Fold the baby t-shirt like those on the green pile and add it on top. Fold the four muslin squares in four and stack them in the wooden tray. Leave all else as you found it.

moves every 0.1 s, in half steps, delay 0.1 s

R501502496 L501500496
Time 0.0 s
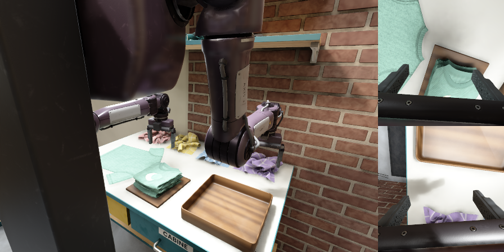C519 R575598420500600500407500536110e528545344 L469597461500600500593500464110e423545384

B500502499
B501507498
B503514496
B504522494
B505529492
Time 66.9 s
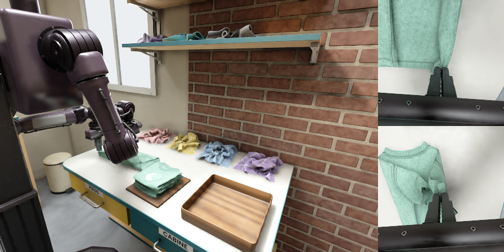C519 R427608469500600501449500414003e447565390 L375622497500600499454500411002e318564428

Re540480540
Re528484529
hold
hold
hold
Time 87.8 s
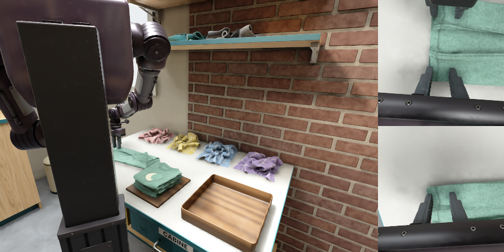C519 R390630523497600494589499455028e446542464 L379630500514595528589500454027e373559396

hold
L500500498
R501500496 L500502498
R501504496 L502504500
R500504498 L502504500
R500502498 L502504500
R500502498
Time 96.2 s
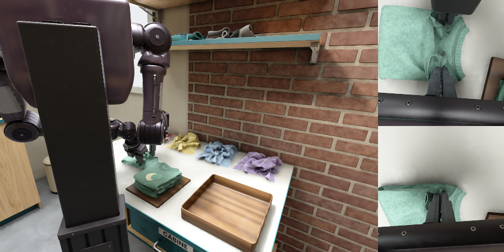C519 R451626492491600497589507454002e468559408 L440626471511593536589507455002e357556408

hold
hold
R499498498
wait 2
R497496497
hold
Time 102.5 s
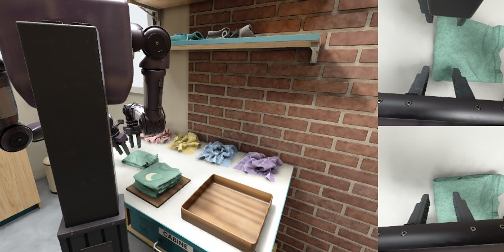C519 R426620504511599488590485459040e464560433 L416620483527593526590485459040e356559395

hold
hold
hold
L500500500
hold
hold
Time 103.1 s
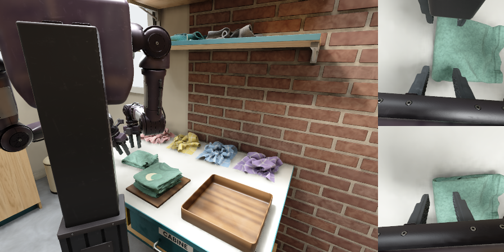C519 R426620504510599488590485459040e464560433 L416620483527593526590485459040e356559395

hold
R500506498 L501504496
R500512498 L501512496
R502518499 L501520496
R502524499 L499524496
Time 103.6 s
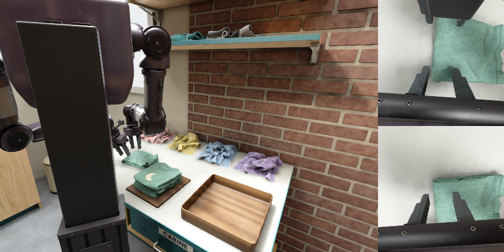C519 R426623504510599488590485459040e465560433 L416623483527593526590485459040e355559396

R503526497 L501526496502502500500
R503524497502502500500 L501526496
R500520498 L501520496
R500514498 L499514496
R500506498 L500506498
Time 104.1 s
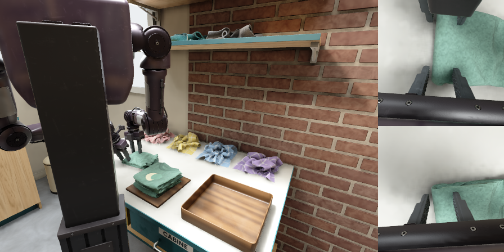C519 R426629504510599488590486458040e466560434 L417629482527593526590486458040e354559396

hold
hold
L499500498500500502500
hold
hold
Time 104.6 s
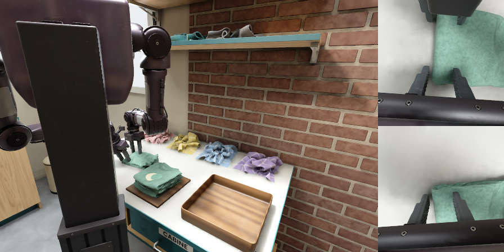C519 R426629504510599488590486458040e466560434 L416629482526593526590486458040e354559397

hold
hold
hold
L501500496
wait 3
R500500498
R500504498 L500502498
R500506498
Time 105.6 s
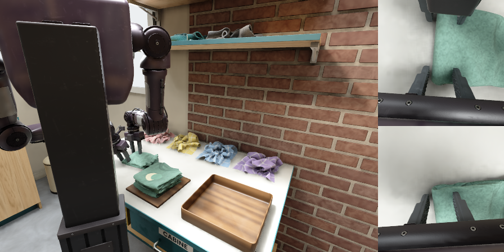C519 R426630504510599488590486458040e466560434 L417630482526593526590486458040e354559397

R500506498 L502502500
R501506496
L500502498
R503502497500500502493 L500502498500500500494
hold
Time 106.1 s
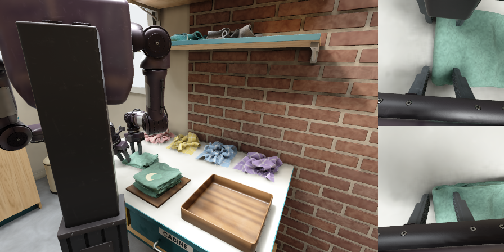C519 R426631504510599488590486458040e467560435 L417630482526593526590486458040e354559397

hold
hold
L500502500500500500497
R499504498
R499506498 L498502500
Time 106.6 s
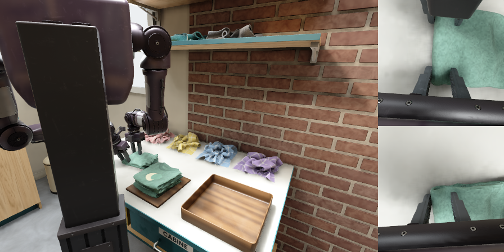C519 R427631503510599488590486458033e466560434 L417630482527593526590486458031e354559397

L498504500
R500504498500500500493 L500504500500500500495
R503506497 L502504499
R505506495500500500490 L503504497501500502493
R506504493501500502490 L505504495
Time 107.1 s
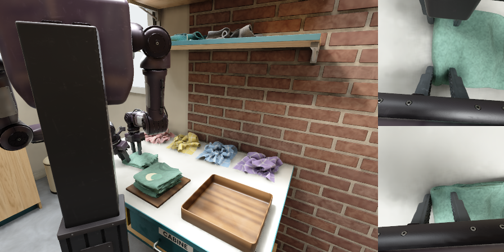C519 R427631503510599488590485458026e466559435 L418630482527593526590486458021e355559397

R506506493501500502490 L503506495500500502493
R508506494 L505506495
R508506494500500500492 L503506495500498500493
R508506494498500500492 L504506493500500500493
R508508492 L506506493
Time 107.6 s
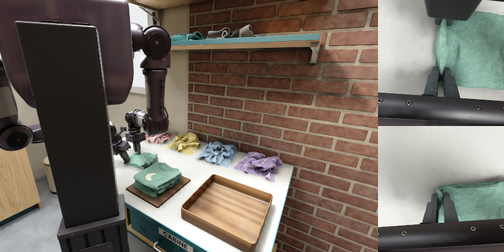C519 R428631503510599488590486458008e467560433 L419630482527593526590486458008e355559397

R510506492500500500500 L508506494
R512506493 L508506492
R512506493 L508506492
L506508493
hold
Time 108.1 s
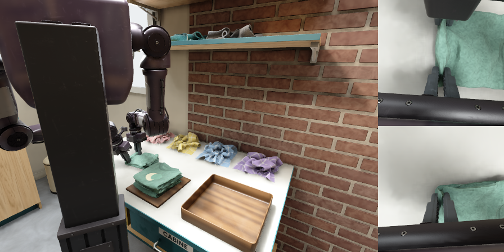C519 R430631502509599488590487458008e468560432 L421630481527593526590486458008e355559397

R505504495
hold
hold
R505492495499500498500 L501492494498500500500
R508476494497500495500 L504478493497500497500
R510458494497500493500 L507460496495500495500
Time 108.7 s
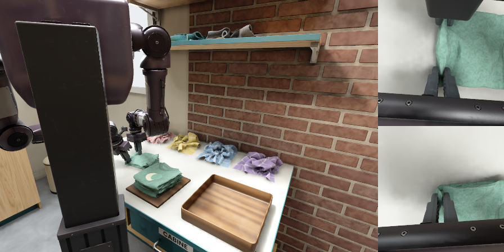C519 R430630501510599488590486458007e468560431 L421630481527593526590486458008e355559397

R510446494497500493500 L508446494495500495500
R510442492499500496500 L508442492499500496500
R510442492502500499500 L508442492502500499500
R512444493510500502500 L510444492507498504500
R512446493513500507500 L512446493512498509500
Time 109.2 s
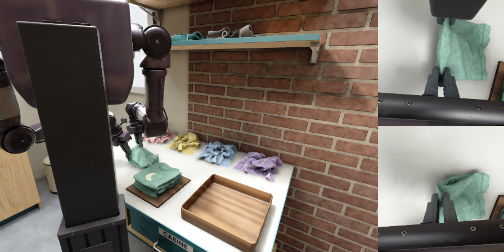C519 R433616500514598487589482458007e467560428 L423616479530592524589482458008e359560393

R512446493514500509500 L513446489514500509500
R512446493514498509500 L512444491516500510500
R510446494516498510500 L510446492516498512500
R507446496516500510500 L508446494514500511500
R507446496516500512500 L505446495514500511500
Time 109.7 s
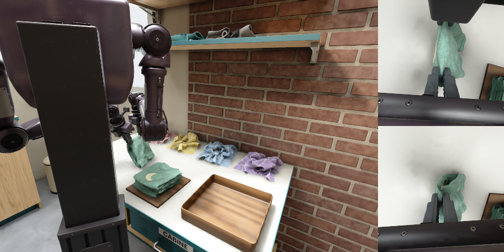C519 R436601499505600501591496458007e467561417 L426601478521591537591496458008e353559395

R507446496516500512500 L505446495513500513500
R503446497516502512500 L503446495513500513500
R503448497514502511500e489494475 L503446495513500513500
R501456496512500509500e498496481 L501456496510500510500
R500468500511500507500e505498489 L500466498506502508500
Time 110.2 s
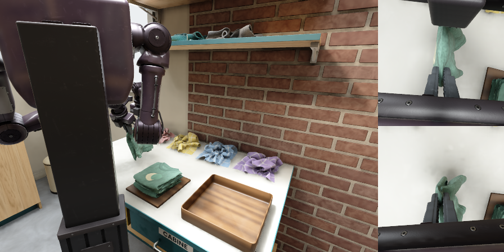C519 R438586498494599515590512458007e464559408 L427586477510587548590513459008e348555404

R500484500e505500495 L500482498
R500494498e504500501 L500494498501500502500
Re501502502
hold
hold
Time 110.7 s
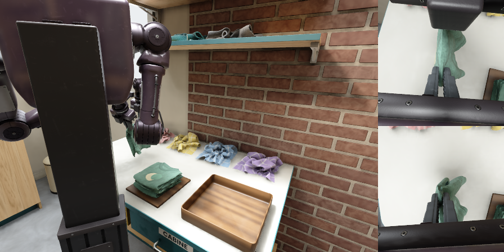C519 R438582498491598520589517458007e465559406 L428582477507586551589518458007e348555407

hold
R499496498 L499496498
R499486498e501488502 L499486498e500486500
R500470500e502470500 L500468498e500468502
R500456498e500458502 L500456498e500458500
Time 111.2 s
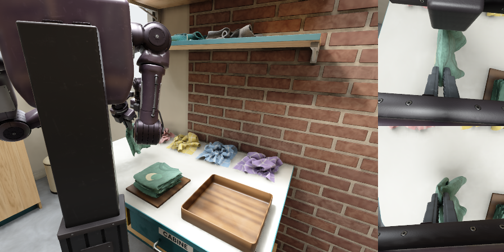C519 R438580498491598519589517458007e465558406 L427580477507586551589518458007e348554407

R500452498e498458501 L499452496e502458499
R499454498e500458502 L499454496e502458499
R499464498e504458501 L499464498e495456503
R500480498e504474499 L500480498e495472503
Re502494500 Le500492502
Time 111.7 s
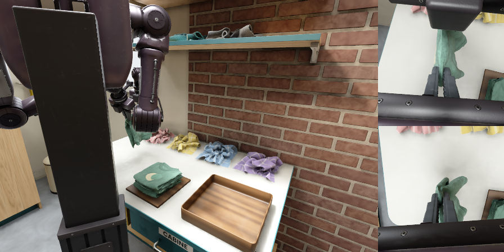C519 R438568498491598520589517458007e465546406 L428569477507586551589517459007e348542407

hold
hold
hold
hold
Re510502502
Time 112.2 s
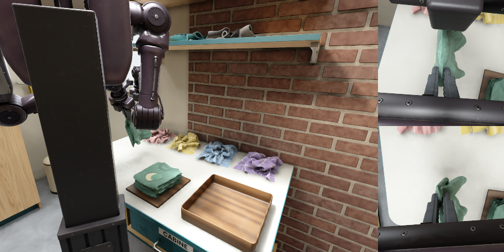C519 R438568498491598520589517458007e465545406 L428568477507586551589518459007e348541407

hold
Re509502504
L499498498
hold
hold
